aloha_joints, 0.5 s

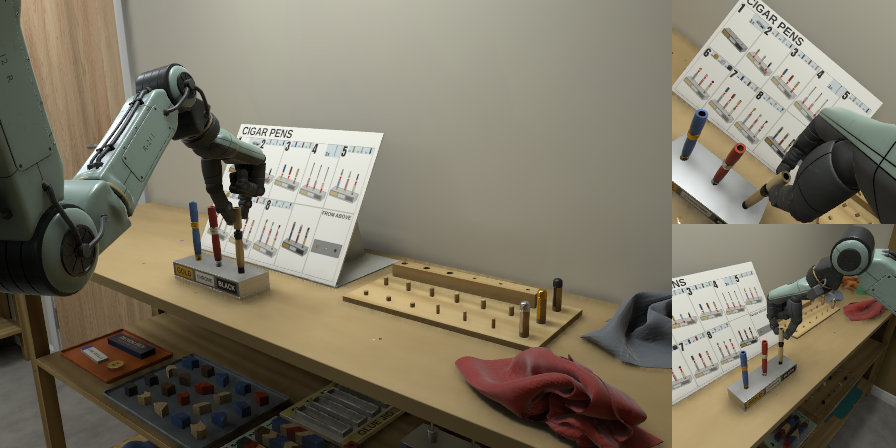R joints -49 5 118 -14 -83 20, 444 372 151, 6 5 -100, 89 45 8, 3, tips 19 41 148, 21 72 150, 9 54 75, -14 52 67. Torso joints 766. Camera 134 -702 414, 41 88 -26, 90 -43 -4
[-0.858, 0.085, 2.053, -0.247, -1.454, 0.341, 0.03, 0.019, 0.041, 0.148, 0.021, 0.072, 0.150, 0.009, 0.054, 0.075, -0.014, 0.052, 0.067, 0.766]

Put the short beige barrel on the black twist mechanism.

[-0.858, 0.085, 2.053, -0.247, -1.453, 0.341, 0.07, 0.019, 0.038, 0.148, 0.020, 0.075, 0.150, 0.009, 0.054, 0.077, -0.014, 0.051, 0.069, 0.766]
